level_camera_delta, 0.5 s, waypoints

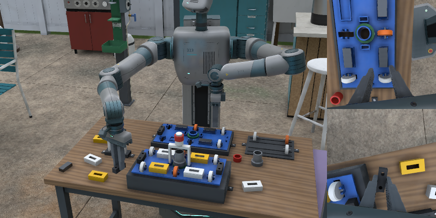R -217 914 1362, 0 100 0, -80 0 60, 21. L 223 903 1697, 0 100 0, 16 0 99, 40. Base. Camera 994, -2 44 90, 100 4 0

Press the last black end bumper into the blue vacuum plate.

R575359542501491501480 L614496439501442501500 B500500500
